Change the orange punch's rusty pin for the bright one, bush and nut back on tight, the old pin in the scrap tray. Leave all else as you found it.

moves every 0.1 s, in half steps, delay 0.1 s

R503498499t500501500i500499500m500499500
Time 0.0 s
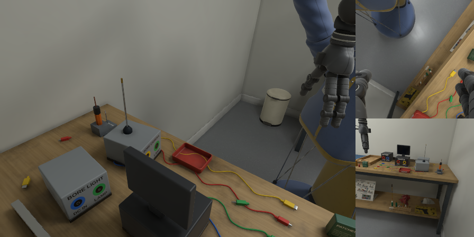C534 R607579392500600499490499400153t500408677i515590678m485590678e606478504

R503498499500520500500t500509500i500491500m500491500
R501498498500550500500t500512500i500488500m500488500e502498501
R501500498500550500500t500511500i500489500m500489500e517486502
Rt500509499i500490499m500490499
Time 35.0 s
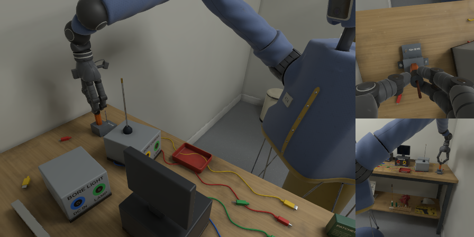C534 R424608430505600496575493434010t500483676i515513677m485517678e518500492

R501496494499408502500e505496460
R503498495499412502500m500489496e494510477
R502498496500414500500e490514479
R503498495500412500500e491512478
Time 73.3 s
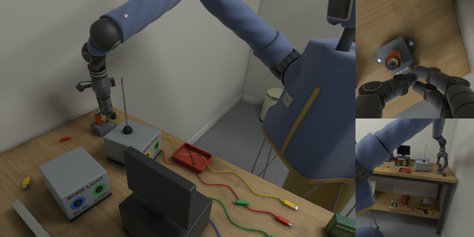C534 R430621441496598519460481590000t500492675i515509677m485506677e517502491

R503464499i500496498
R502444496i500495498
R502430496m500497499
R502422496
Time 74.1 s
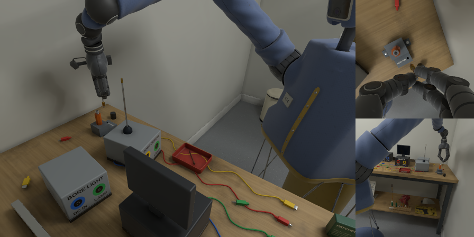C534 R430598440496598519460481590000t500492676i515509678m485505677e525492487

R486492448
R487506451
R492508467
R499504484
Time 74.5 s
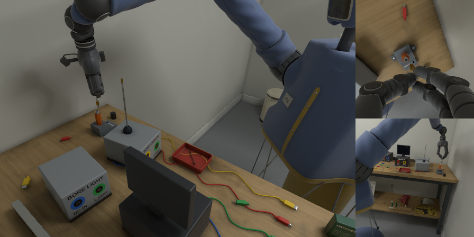C534 R427594431497598520460481590000t500492676i515509678m485505677e525493475

R501498494
hold
hold
hold
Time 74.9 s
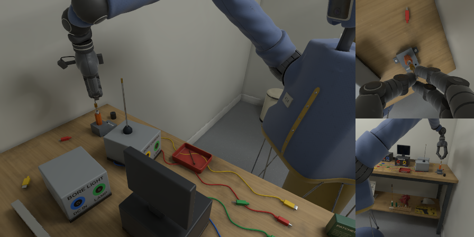C534 R426595429496598520460481590000t500492676i515509678m485505677e524495473

hold
R504498497
R505502496
R505504496
R504504497
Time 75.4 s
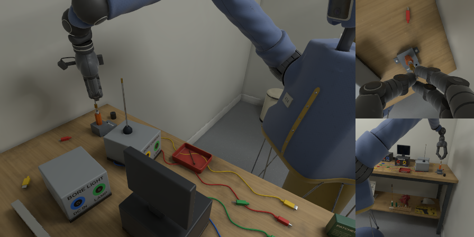C534 R427596429496598520460481590000t500492676i515509678m485505677e524495473

R504502497
hold
R503498499
R503498499
hold
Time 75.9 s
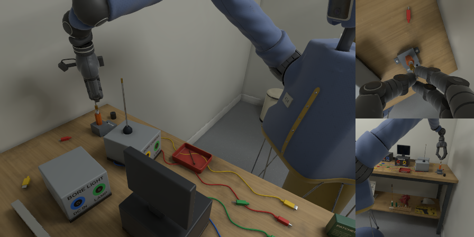C534 R427597429496598520460481590000t500492676i515509678m485505677e524495473

R503500499
hold
hold
R504498497
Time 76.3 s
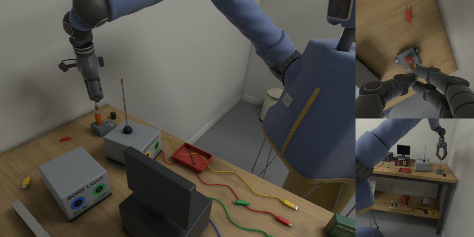C534 R427597429496598520460481590000t500492676i515509678m485505677e523495474

R504500497
hold
R501502498
R503504499
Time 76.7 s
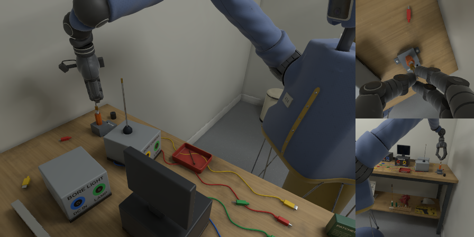C534 R427598429496598520460481590000t500492676i515509678m485505677e523495474

R503506499
R503504499t500502499i500498499m500499499
Rt500501500i500499500m500499500
Rt500498500i500502500m500502500
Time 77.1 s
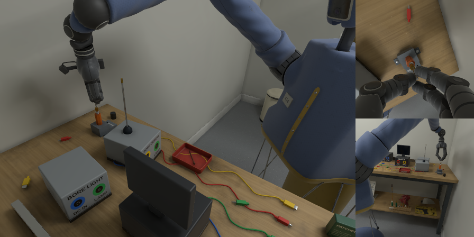C534 R427599429496598520460481590000t500492676i515509678m485505677e523496474

Rt500497500i500503500m500503500
Rt500496500i500504500m500504500
Rt500492500i500508500m500509500
Ri500506500m500509501
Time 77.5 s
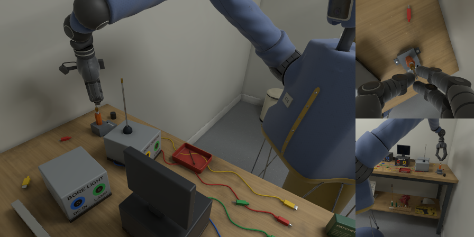C534 R427599429496598520460481590000t500489676i515511678m485508677e523496474

hold
Rm500504501
Rt500499500
hold
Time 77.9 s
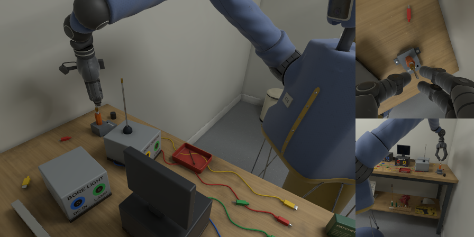C534 R427599429496598520460481590013t500482676i515517678m485517678e523496474

hold
R503486499t500498500i500501500m500502500
R503470499
R503450499
R504440505500496500500t500495500i500505500m500505500
R511456535496480500500t500489500i500511500m500511500
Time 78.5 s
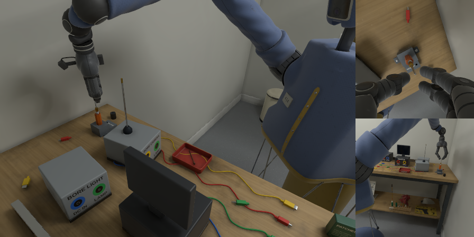C534 R427594429496598520460481590016t500480676i515518678m485518678e525494473

R519488568490464497500
R519518586487456495500
R516542582488454494500
R512560569489456495500
